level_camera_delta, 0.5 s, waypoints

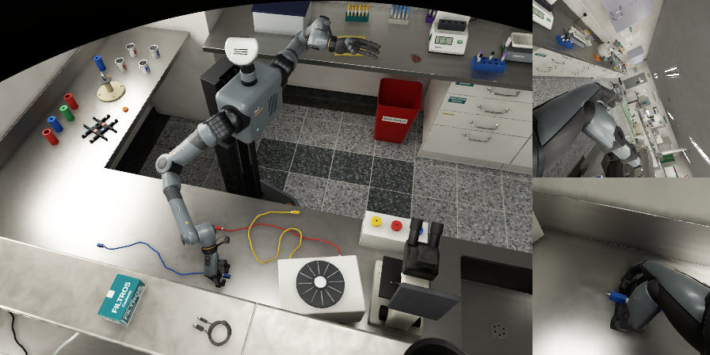R -271 1522 567, 44 89 -11, -35 6 -93, 14, tips 18 26 107, 26 68 109, 6 44 75, -13 40 67. L 337 977 1293, 46 -17 -87, -88 -24 -41, 96, tips 17 13 122, 29 -106 123, 6 -107 125, -18 -107 121. Base. Camera 1520, -5 82 57, 100 7 0

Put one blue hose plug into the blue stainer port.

R500505500500500500491t499504501i500490500m500499500r500500500 L500500498500500500500 B500500500
